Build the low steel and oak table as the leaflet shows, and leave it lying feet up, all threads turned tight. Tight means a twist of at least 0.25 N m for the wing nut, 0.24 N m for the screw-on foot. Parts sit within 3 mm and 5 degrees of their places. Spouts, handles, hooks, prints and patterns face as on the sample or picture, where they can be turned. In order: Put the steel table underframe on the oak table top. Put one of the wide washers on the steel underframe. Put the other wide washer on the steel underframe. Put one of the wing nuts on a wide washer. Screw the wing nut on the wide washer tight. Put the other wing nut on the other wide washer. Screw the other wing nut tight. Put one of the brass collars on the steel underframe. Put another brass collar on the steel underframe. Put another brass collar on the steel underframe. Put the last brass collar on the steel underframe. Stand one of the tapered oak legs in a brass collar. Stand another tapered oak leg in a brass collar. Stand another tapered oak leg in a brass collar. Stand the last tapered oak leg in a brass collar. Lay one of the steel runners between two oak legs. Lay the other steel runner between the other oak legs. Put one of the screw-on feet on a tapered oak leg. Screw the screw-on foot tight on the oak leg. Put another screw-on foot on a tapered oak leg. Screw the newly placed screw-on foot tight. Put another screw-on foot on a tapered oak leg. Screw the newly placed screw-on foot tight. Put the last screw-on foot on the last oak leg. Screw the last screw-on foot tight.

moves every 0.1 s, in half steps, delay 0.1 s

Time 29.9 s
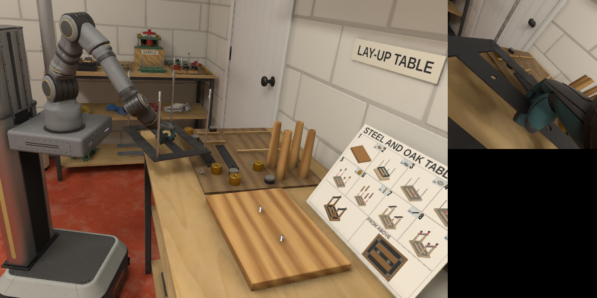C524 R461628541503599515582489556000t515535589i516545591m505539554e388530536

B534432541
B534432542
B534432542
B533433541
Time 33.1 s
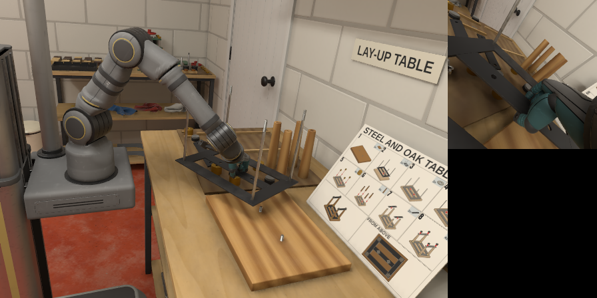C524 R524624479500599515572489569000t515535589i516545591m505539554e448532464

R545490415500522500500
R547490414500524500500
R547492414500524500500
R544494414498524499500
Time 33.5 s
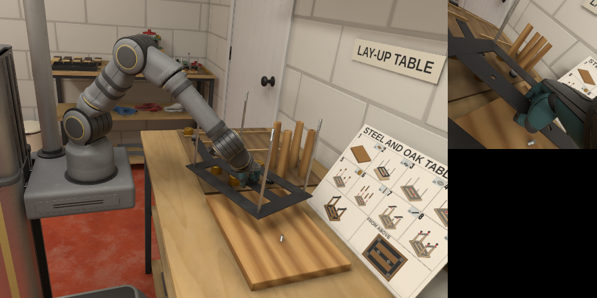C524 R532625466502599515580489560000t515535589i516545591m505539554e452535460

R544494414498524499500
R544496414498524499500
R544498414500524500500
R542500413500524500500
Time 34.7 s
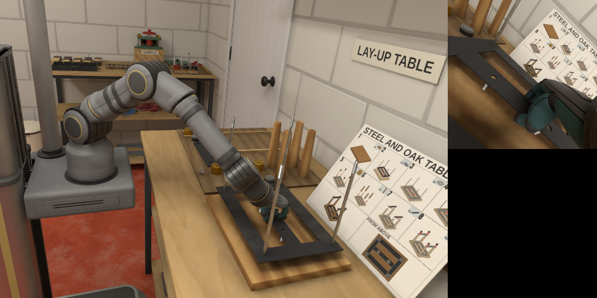C524 R546632437507599513595489531000t515535589i516545591m505539553e460547452

hold
hold
hold
R497488500501500498500
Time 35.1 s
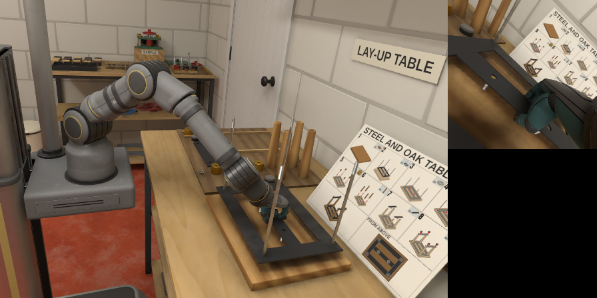C524 R546632437507599513595490531000t515535589i516545591m505539554e460547452

hold
R496494502501498498500
R497500503
R497504503500498500500
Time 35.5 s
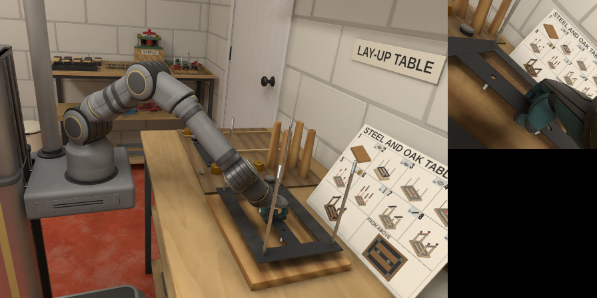C524 R546633438508599513594489531000t515535589i516545591m505539553e460547451

R497504503500498500500
R497502500
R497502500
hold
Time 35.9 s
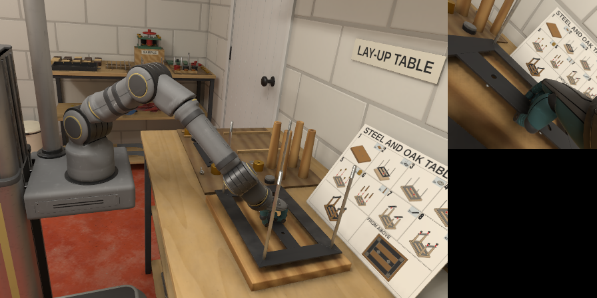C524 R546636438508599513594489532000t515535589i516545591m505539553e461549451

hold
hold
hold
hold
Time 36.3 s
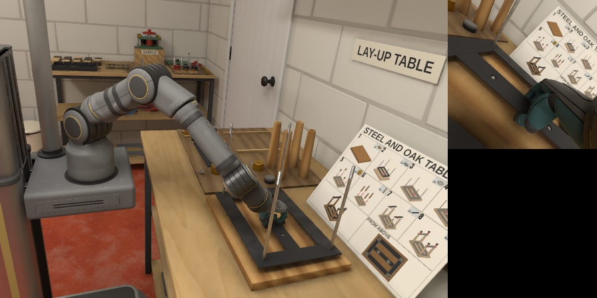C524 R546636438508599513594489532000t515535589i516545591m505539553e461549450

hold
hold
R496486502
hold
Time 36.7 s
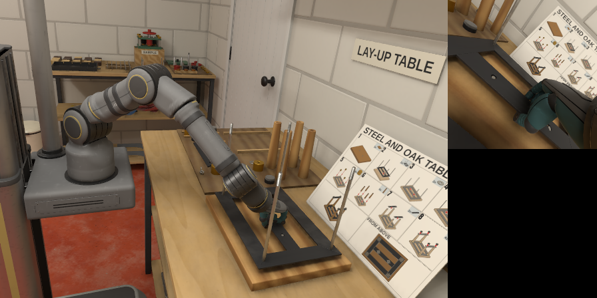C524 R546636438508599513594489532000t515535589i516545591m505539553e461549450

hold
hold
R497488500499500504500
R497488500496500507500
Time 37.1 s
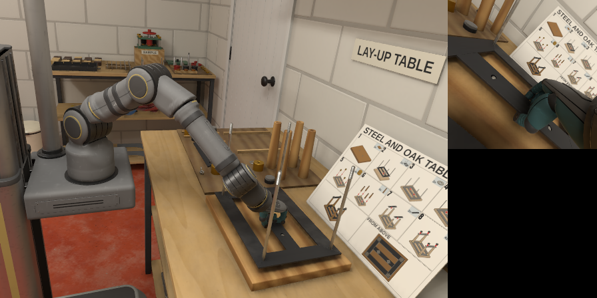C524 R546636438507599513594489532000t515535589i516545591m505539553e461549451

R497488500495500512500
R499488502495500512500
R499488502494500513500
R499498502494500510500t502512493i502490493
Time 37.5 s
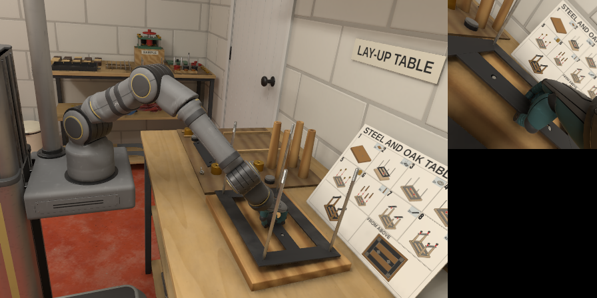C524 R545637438501600510595496532000t515535589i516545591m505539553e462549453

R499498502495500509500t501504498i501496498
Rt500499500i500499500m499500500
R500496503t500499500i500501500m500500501
Rt500501500i499500500m500500501
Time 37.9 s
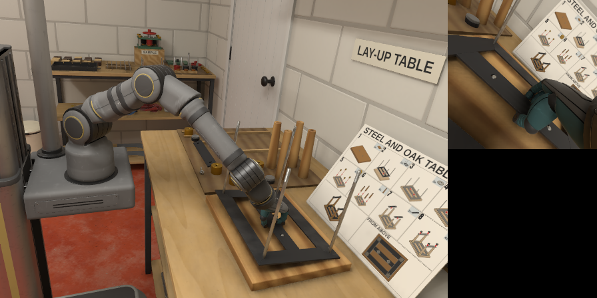C524 R545637438498600508595500532000t515533590i516545591m505538553e463550454

R502496504500500500500t500500499i500501500
R503496503t500499500i500503500
R503496503t500493500i499509500m500499503
R503496503t500495501i499507501m500499505
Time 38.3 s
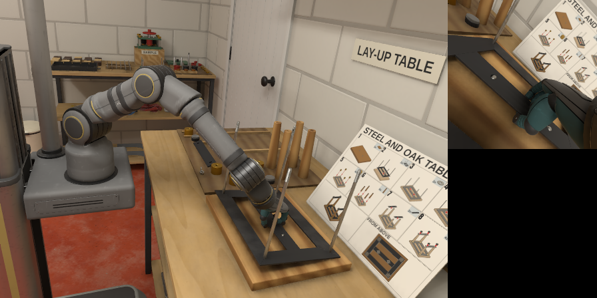C524 R546637438498600508595500532000t515532589i516546590m505538554e464550454

R503496503t500488502i498513501m500500505
R505496504t500492501i498510501m500501506
R505496504499500504500t499485501i497516500m500501506
R502498501498500509500i498511500m500499506
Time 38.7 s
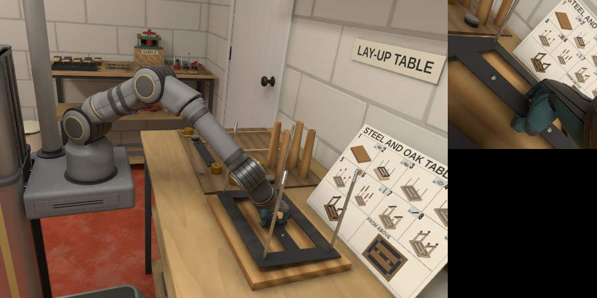C524 R546637439498600508595500532010t514524590i514556591m505538560e464550455

R498498499497500510500t499485499i498512499m500499503
R494500498497500510500t499485499i498511500m500499501
R491500495t499486498
R487500494498500506500t499494500i499501501
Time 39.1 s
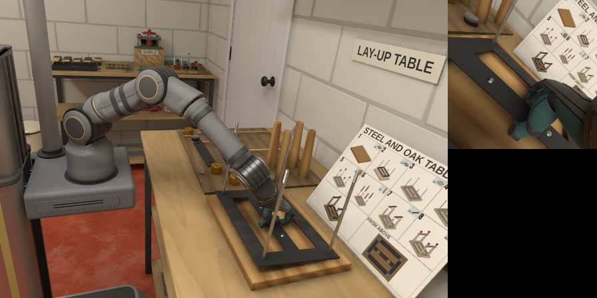C524 R547637439494600506595504532026t513514591i513568590m505537562e465551456

R487500494t500505499i501491500m500500498
R488502495t501515497i502485498m500500497
R490502497t501516497i502485497
R491500498t500494501i499508502m500500501
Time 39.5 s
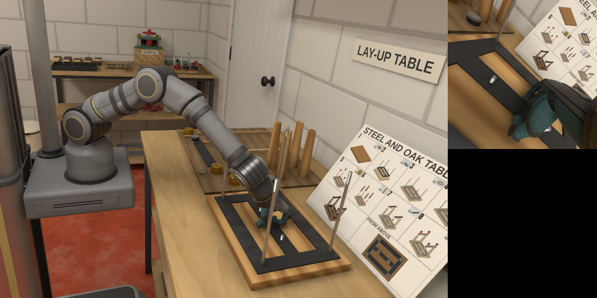C524 R545637438492600506594505532019t513518590i514562590m505537560e464550456

R490502497t500490501i499509501
R488502495t500488501i499510501
Rt500495500i499509501m500500501
hold
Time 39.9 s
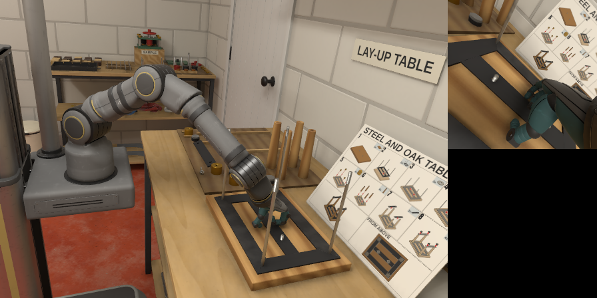C524 R543636437492600506594505533032t513508591i513569590m505537562e464549456

hold
Ri499504502
hold
Ri499503502
Ri499502502
hold
R500502500
R500488500i499502501
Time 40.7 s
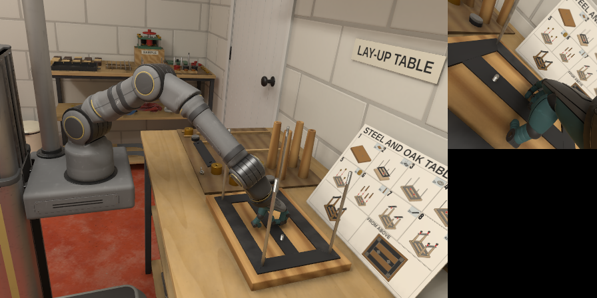C524 R543636437493600506594505533032t513509591i513570592m505537562e464549456

R499466502t500503500i500498501
R499432504499498502500t500505500i500495500
R494400508499494502500i501494499
R490374515498488499500t501505500
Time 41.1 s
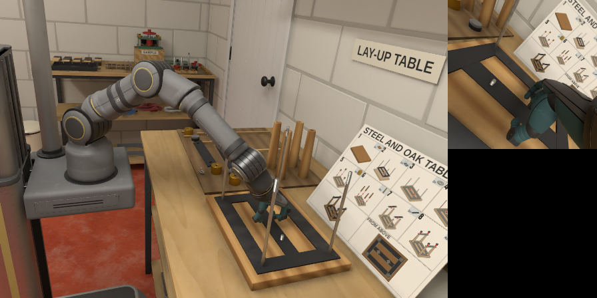C524 R543628438492600505594506533026t513513591i513567592m505537562e461546458

R483362523498480499500i501496499
R479360537500474497500t500501499
R478368554500470497500t500506499i501492498m500500498
R479394587498468496500t500500499i500499500m500500501e461456540
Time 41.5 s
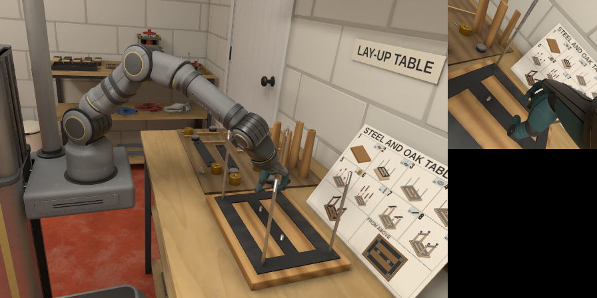C524 R540607443493600504590504544021t513516590i514563591m505537562e455537461

R483424614498466496500t500504499i500494498m500500499
R488460636498468496500t500498500i499502501m500500501
R490486646500468497500t500498501i500502501
R492506650500470497500
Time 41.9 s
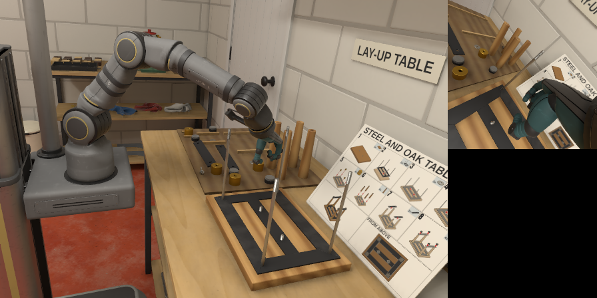C524 R538598462495600502580503559019t513517590i514561591m505537562e449532468

R494520650500472497500
R496530651500474497500
R497536649500476497500
R498540648500476497500
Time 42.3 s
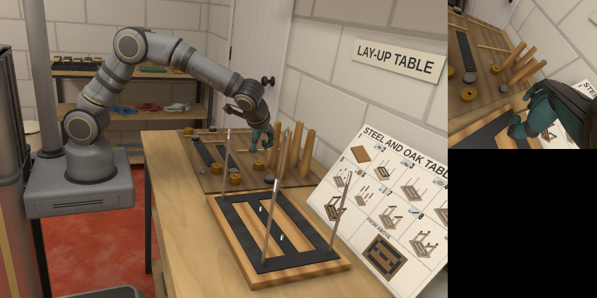C524 R537601485496600500571502570021t513516591i514563592m505537562e448531474

R498544648500476497500
R501546645500476497500
R501550645500478497500
R502554643501478496500
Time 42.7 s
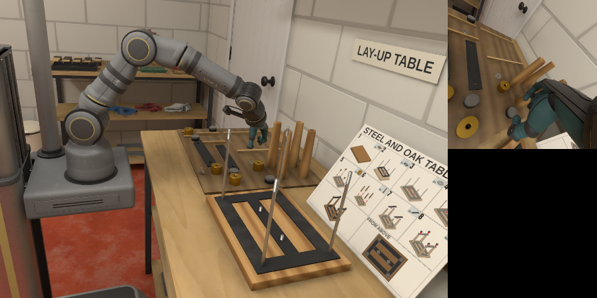C524 R537608508498600500561502579021t513516591i514563592m505537562e452533479

R503560639501480496500
R506566636503480497500
R511574630501482498500
R515580612501486498500
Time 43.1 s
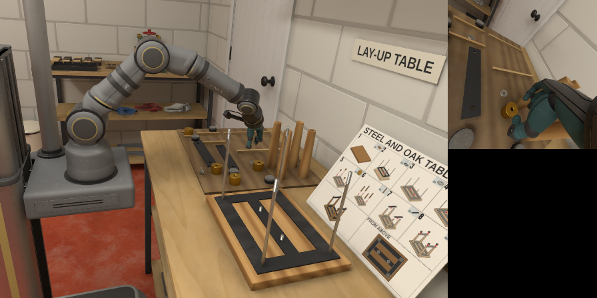C524 R538618530499600500552501585021t513516591i514563592m505537562e458540486

R518582594501490498500
R518572565
R515556541
R510534522
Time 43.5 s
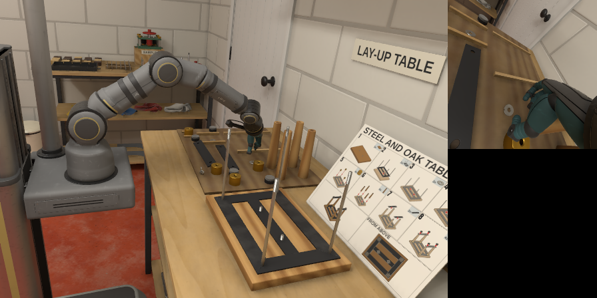C524 R540630542499600500548500587021t513516591i514563592m505537562e465549492

R505518510
hold
hold
hold
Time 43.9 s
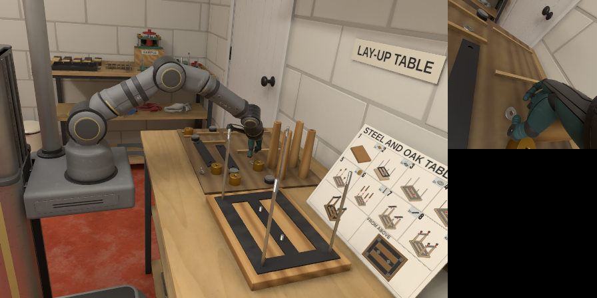C524 R541633543500600500548500587021t513516591i514563592m505537562e466551493

hold
hold
hold
hold
R503500497
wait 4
R501510496
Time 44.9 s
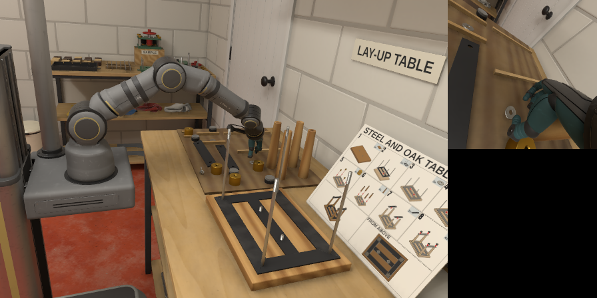C524 R541633543500600500548500587021t513516591i514563592m505537562e466552492

R502522494
R502532494
R503534497
R501532498
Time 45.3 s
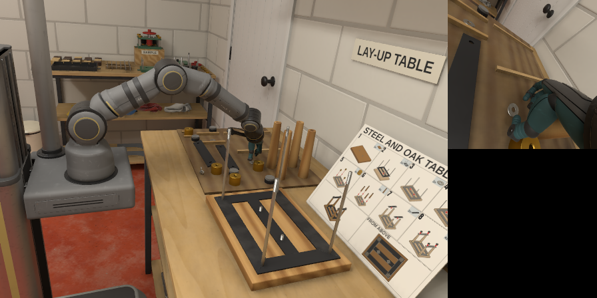C524 R542637543500600500548500587021t513516591i514563592m505537562e467554492

R501528498
R501520498
hold
hold
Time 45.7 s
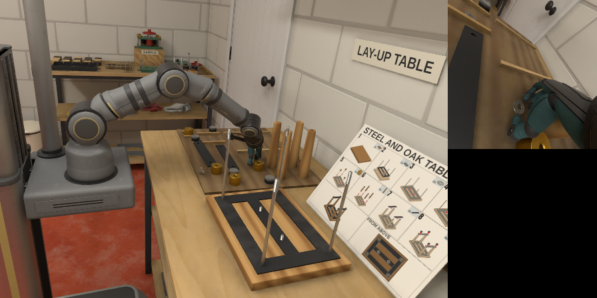C524 R542640543500600500548500587021t513516591i514563591m505537562e469556492

R498502499t500503500i500497500
Rt501505500i500495500
hold
Ri501495500
Rt500502500i500495501
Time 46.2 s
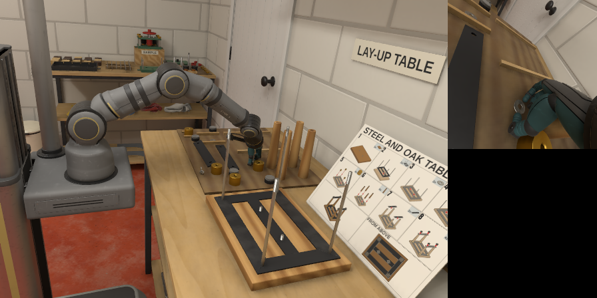C524 R542641542500600500548500587014t514520591i514558591m505537562e469556492

hold
Rt500502500i500495501
Rt501503500i501495500
Rt500500499i500499500
Rt500502498i501497498m500500499
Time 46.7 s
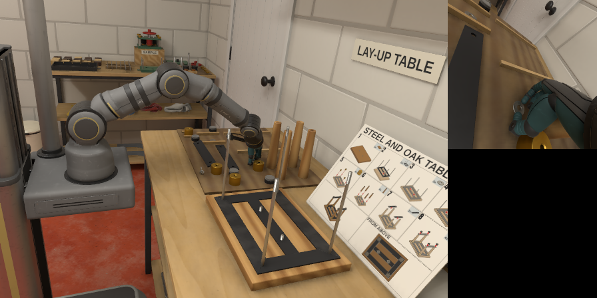C524 R542640543500600500549500587011t514521591i515554592m505537562e469555492

Rt500504498i501496498m500500497
hold
Ri501495498m500500497
Rt500504498m500500497
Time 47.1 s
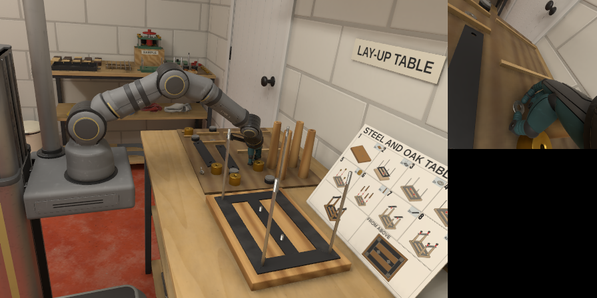C524 R542640542500600500549500587011t514522591i515554592m505537559e469555492

hold
hold
R500492500m500500497
R500482503
R497472510
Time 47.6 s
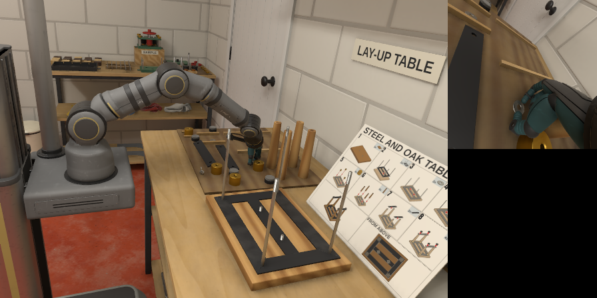C524 R542640543500600500549500587011t514522591i515555592m505537555e468555492

R494462516m500500498
R488448511498504499500
R485434496498508499500e465452507
R484424457500516500500m500501499
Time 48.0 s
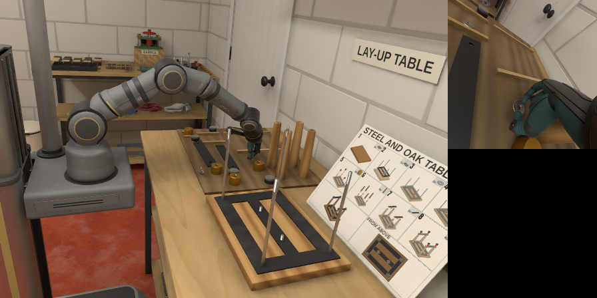C524 R540633544500600500550500587011t514522591i515555592m505537553e465551493

R485422419500522500500
R485426388500526500500
R486428373500528500500
R489432368500528500500
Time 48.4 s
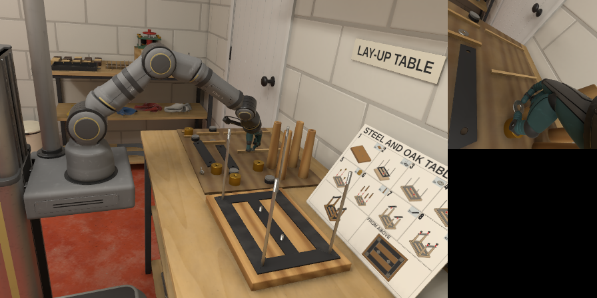C524 R538621530501600500560500580011t514522591i515555592m505538553e457539487

R489434368502528501500
R488438365500528503500
R490440363499528502500
R490440363499528502500
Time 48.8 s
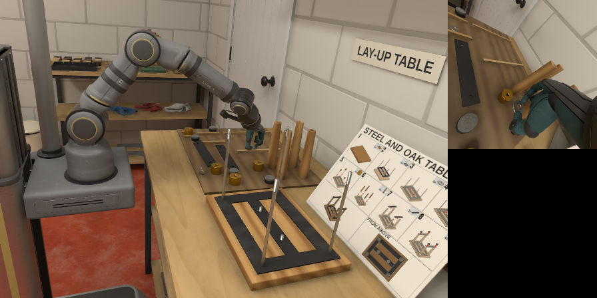C524 R536611509500600500572500570011t514522591i515555592m505538553e449532480

R490440363500528500500
R490442363500528500500
R492444363500528500500
R494448361499528502500
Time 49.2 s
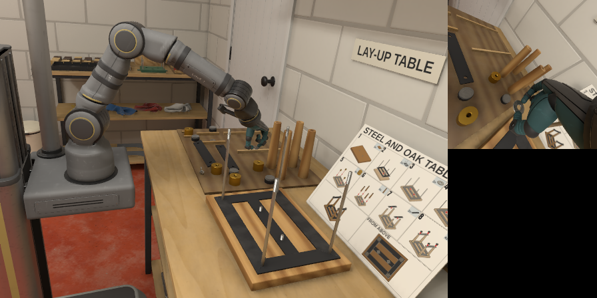C524 R535602488501600500582499558011t514522591i515555592m505538553e442527476

R495452360499530502500
R498458357499530502500
R500466357500530500500
R505476355500530500500
